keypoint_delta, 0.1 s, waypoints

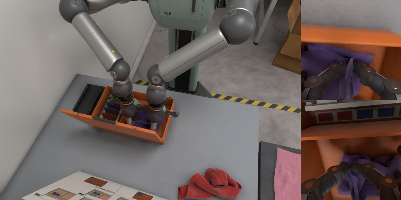R -149 848 455, 5 99 -10, 29 8 95, 0, tips 0 -11 144, 23 77 145, 0 7 145, -23 77 145. L -49 848 429, -7 100 -5, -29 -7 -96, 0, tips 0 12 143, 23 -78 145, 0 -5 144, -23 -78 145. Base. Camera 896, -7 83 55, 100 9 0

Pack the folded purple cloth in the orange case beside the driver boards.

R500503500498500497498501497t500508497i500500500m500491495r500501500 L499503498501501502501500502t500483492i500500500m500525486r500500499 B500500500
